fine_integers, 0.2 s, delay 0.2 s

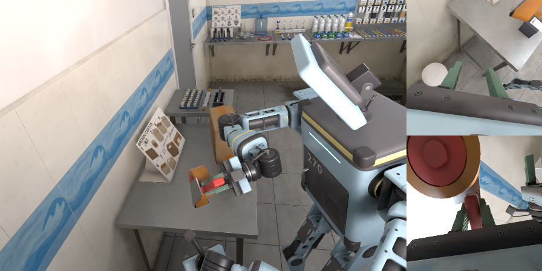R 517 35 466, 98 6 -20, -17 74 -65, 22. L 582 136 298, 15 -68 -72, -97 -23 1, 51. Base. Camera 609 596 1044, -14 -82 -56, -98 21 -7
51703,3520,46640,-6799,16601,-4756,2192,58208,13641,29819,19940,-15760,7993,5051,0,0,0

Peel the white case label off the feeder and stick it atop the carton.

51474,-1452,43586,-5243,18154,-2661,0,58168,13622,29864,19941,-15764,8000,5051,-1,2,0
